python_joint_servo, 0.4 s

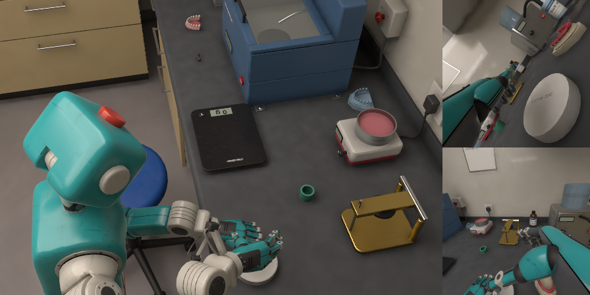R joints 48 43 -13 142 -123 85 -85, 325 -74 259, 24 81 -54, 97 -25 6, 63, tips 10 -8 81, 14 69 82, 3 70 83, -8 70 80, -19 69 68. L joints -1 5 -24 125 -5 -48 5, 346 18 43, 53 -17 -83, -77 31 -55, 0, tips 42 -63 53, 15 -53 69, 4 -56 73, -9 -52 70, -21 -45 60. Torso joints 391. Camera 167 -522 1049, 14 63 -76, 98 -21 0
right.servo_j([0.840, 0.742, -0.226, 2.480, -2.150, 1.486, -1.477])
right.gripper.move(0.063)
right.move_thumb(0.010, -0.008, 0.081)
right.move_index(0.014, 0.069, 0.082)
right.move_middle(0.003, 0.070, 0.083)
right.move_ring(-0.008, 0.070, 0.080)
right.move_little(-0.019, 0.069, 0.068)
left.servo_j([-0.018, 0.086, -0.427, 2.179, -0.089, -0.839, 0.089])
left.gripper.move(0.000)
left.move_thumb(0.042, -0.063, 0.053)
left.move_index(0.015, -0.053, 0.069)
left.move_middle(0.004, -0.056, 0.073)
left.move_ring(-0.009, -0.052, 0.070)
left.move_little(-0.021, -0.045, 0.060)
torso.move(0.391)

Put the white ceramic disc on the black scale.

right.servo_j([0.837, 0.744, -0.223, 2.487, -2.149, 1.487, -1.474])
left.servo_j([0.411, 0.106, -0.593, 1.813, 0.078, -1.027, 0.240])
left.move_middle(0.004, -0.055, 0.073)
